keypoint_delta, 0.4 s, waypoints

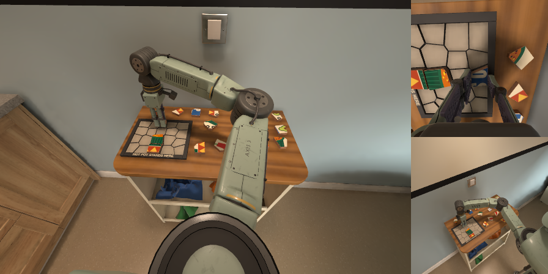R -191 449 501, 0 100 0, 9 1 100, 34. Base. Camera 1342, 0 75 66, 100 0 0

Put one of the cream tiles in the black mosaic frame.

R500509501499500490501500510
